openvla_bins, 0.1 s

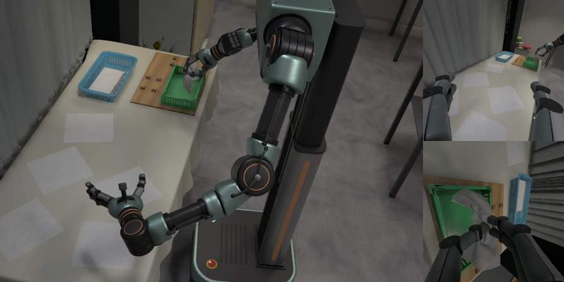R -102 -287 1988, -77 39 50, -62 -63 -47, 0, tips 0 -16 144, 12 -2 146, -12 -2 145. L -266 119 1349, -38 -48 79, 93 -19 33, 126, tips 0 75 145, 12 -74 147, -12 -74 147. Base. Camera 2064, 11 -72 -68

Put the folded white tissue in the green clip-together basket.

128 128 128 128 128 128 1 128 128 128 128 128 128 128 128 128 128 128 128 128 128 128 255 128 128 128 128 128 128 128 128 128 128 128 127
